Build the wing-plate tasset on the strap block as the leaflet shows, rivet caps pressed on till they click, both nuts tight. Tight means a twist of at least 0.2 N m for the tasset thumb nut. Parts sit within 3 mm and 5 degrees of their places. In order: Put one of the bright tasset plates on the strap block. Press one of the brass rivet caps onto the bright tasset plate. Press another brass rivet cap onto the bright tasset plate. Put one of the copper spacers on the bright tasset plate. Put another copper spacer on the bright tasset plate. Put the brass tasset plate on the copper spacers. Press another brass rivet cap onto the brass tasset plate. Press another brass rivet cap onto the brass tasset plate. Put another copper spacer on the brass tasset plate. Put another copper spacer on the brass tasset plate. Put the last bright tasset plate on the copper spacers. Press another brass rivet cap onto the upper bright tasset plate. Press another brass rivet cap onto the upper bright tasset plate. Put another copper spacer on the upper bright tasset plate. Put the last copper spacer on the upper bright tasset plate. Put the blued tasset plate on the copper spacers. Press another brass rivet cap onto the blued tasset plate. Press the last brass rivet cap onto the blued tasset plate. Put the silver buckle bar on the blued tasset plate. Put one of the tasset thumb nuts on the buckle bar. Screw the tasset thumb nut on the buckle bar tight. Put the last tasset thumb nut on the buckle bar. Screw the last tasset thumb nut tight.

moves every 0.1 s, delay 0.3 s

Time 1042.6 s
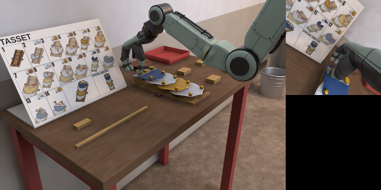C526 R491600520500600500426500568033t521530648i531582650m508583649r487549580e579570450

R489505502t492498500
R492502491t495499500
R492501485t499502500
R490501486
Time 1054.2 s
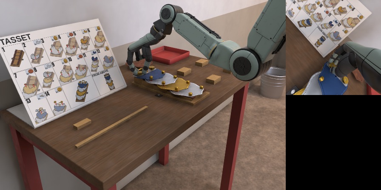C526 R497602520500600499411500546013t513540648i532570649m508575649r487552568e583571452

hold
Rt517532487m499484493
hold
Rt515526491i497489496m499487494
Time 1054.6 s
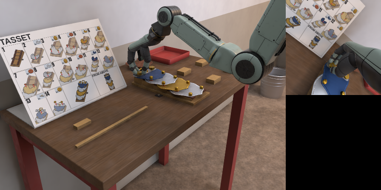C526 R497602520500600500420500561013t513541648i532570649m508575649r487552568e583571449

Rt506510498i499496499m499495498
Rt499500500i500501500m499500500
Rt500499500m500501500
hold
Ri499500500m501501500
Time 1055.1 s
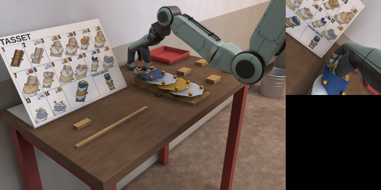C526 R497602520500600500420500561014t513540648i532570649m508575649r487552568e583571449

Rt501499499i500502499m500503500
Rt502494499i499507499m500506500r500499503
Rt505490500i500510500m500507500r500497507
Rt505493501i499508501r500497508
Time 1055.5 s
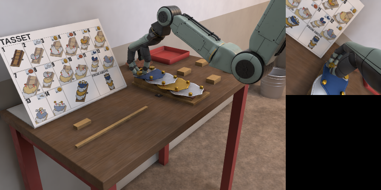C526 R497602521500600500421499561019t512537648i532573650m509576650r487552568e583571449

Rt504497501i499503501m500501500r500498507
Rr500499505
Rt501501500r500500503
Rt501501500r500500502
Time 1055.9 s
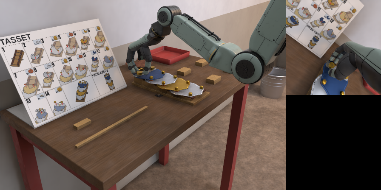C526 R497602521500600500421499562036t517529648i531583650m509584650r487549575e583571449

hold
R500500500500499500500
R500500500500493500500
R500500500500485500500
R500500501499477500500
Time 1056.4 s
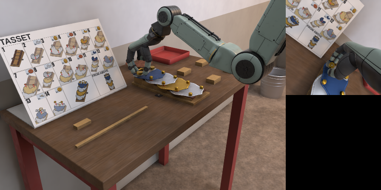C526 R497602521500600500421499562034t519530648i531582650m508583649r487548579e583571449

R500499501499470500500
R500500501500466500500
R500500501500464500500
R500500500499464500500
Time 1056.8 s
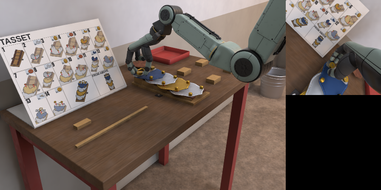C526 R497602521500600500410500543034t519530648i531582650m508583649r487548580e583571452

R500499500499475500500
hold
hold
R500500500500500500500i500499500
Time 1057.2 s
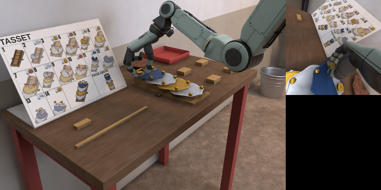C526 R497602521500600500400500491034t519530648i531582650m508583649r487548580e578566463

Rt500503500i500496500m500496500
Rt500504500i500495500
Ri500495500m500496500
Rt500503500i500500499m500496500
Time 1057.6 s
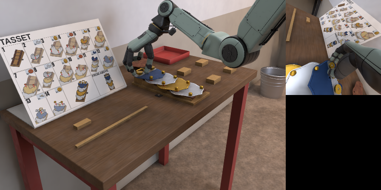C526 R497602521500600500402500482034t519530648i531582650m508583649r487548580e577565465

R501500500t500503500i500501499m500496500
Rt500503500i500502500m500496500
Rt500503500m500496500
Rt500499500i500501500m500495500
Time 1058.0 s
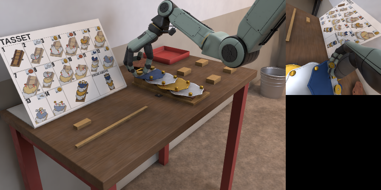C526 R497602521500600500402500483025t519534648i531579650m508577650r487548580e577565465

Rt501506498i499497499m499497498r500500499
Rt501515496i499493499m499494497r500500497
Rt502523492i499490497m499491495r500500496
Rt502523493i499491498m500490496r500500496
Rt503525491i499492497m500488494r500500497
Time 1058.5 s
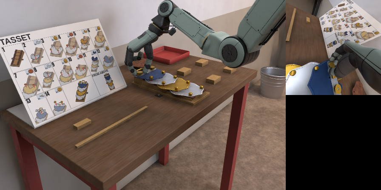C526 R497602521500600500402500483022t520535648i531580649m508573650r487548579e577565465

Rt503527490i499491497m499486494r500500497
Rt503528489r500500497
Rt504529489i498489497m499484494r500501497
Rr500501497
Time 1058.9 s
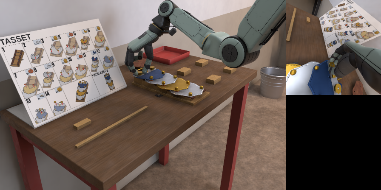C526 R497602521500600500402500483017t519539648i530575649m508574649r487548575e577565465

R499499499500507500500
R499500499500514500500m499485493r500501497
R499500499500517500500
R499500499500519500500
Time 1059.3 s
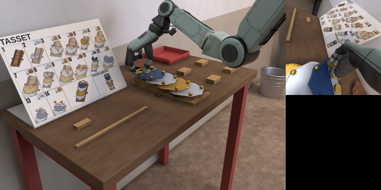C526 R497602521500600500402500482016t519539648i530575649m508573650r487549571e577565465

R499500500500519500500t506530489i499491497m499484492r500502499
R499500500500519501500
R499500500501519501500
R499500500501518500500
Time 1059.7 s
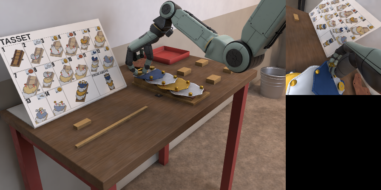C526 R497602521500600500400500506016t517539648i530573649m508574650r487550568e580567460

R498500500500518500500t509528489i498491496
R498500500500519500500
R499500500501519500500t512528489
R499500501501519500500
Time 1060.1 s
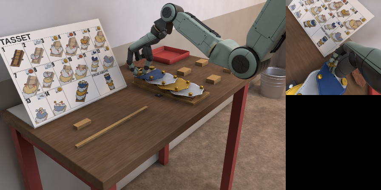C526 R497602521500600500407500536013t514540647i531573649m507572649r487552567e582570453

R499500501501513500500t515528489
hold
hold
R498501499500501500500i497489497
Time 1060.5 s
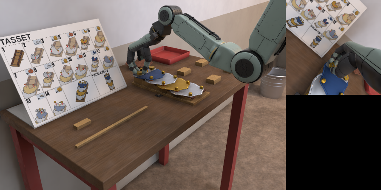C526 R497602521500600500420500560013t513541647i531573648m507572649r487552567e583571450

Rt504518493i499493498m500493497
Rt504519493m500493497
R498505497499500500500t503513496i499496500m500497499r500499502
Rt502497500i500504501m501507501r500497507
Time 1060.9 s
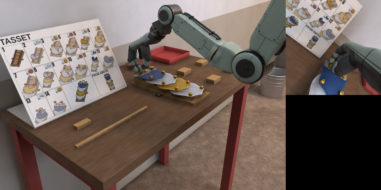C526 R498600522500600501421499562001t519548645i530570647m507565647r487552567e583571450

Rt501484503i501511502m501515502r500498507
Rt501481503i501513502m501516502r500497509
Rt503479504i501511502m501511502r500499507
Rt504479504i500503501
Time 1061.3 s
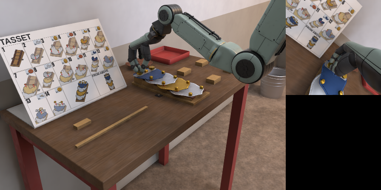C526 R497600521499600501421499562007t517547645i530574648m508572648r487549573e583571450

Rt504481503
Rt500498500
Rt499505500
Rt499507499
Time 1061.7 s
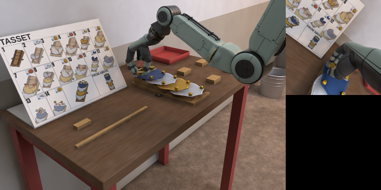C526 R497602521500600500421500561038t520526649i531583650m508583650r487548580e583571450

hold
hold
R500493500
R501484500
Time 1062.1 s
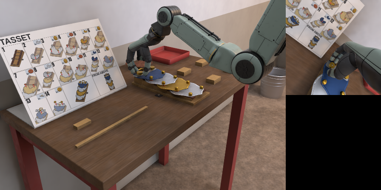C526 R497602521500600500421500562035t520529649i531583650m508583650r487548580e583571449

R509472498500501500500
R519463496t500497500i500502500m500502500
R529461493500502499500t500494500i500506500m500506500
R535465491499503499500t500491500i500509500m500509500
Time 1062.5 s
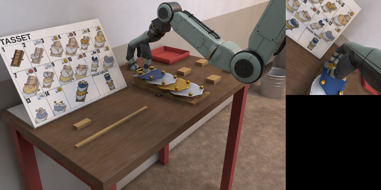C526 R498597521500600500421499562034t520530648i531583650m508583650r487548580e582571450

R533472491t500490500i500510500m500510500
R527479493499502499500t500489500i500511500m500511500
R519486496t500489500i500511500m500511500
R512492497t500489500i500511500m500511500
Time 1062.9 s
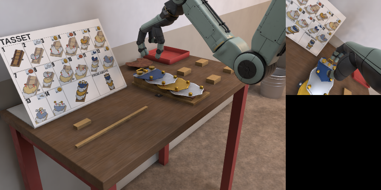C526 R511581517499600500424499565049t520523648i531590650m509590650r487548580e585572450

R505496499t500491500i500509500m500509500
Rt500494500
R500500500
R500500500500500500500
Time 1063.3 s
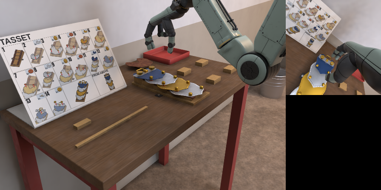C526 R518575515500600500425500566077t520509648i531604650m509604650r487548580e588572449

hold
hold
hold
hold
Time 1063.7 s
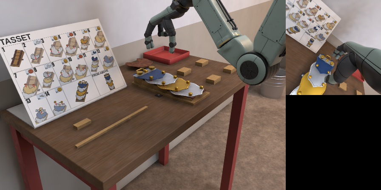C526 R518575515500600500424500566084t520505648i531608650m509608650r487548580e587572449

hold
hold
hold
hold
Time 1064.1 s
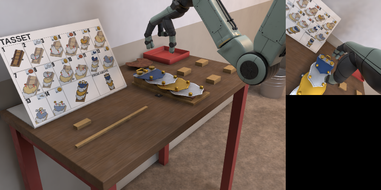C526 R518575516500600500424500566084t520505648i531608650m509608650r487548580e587572449

done
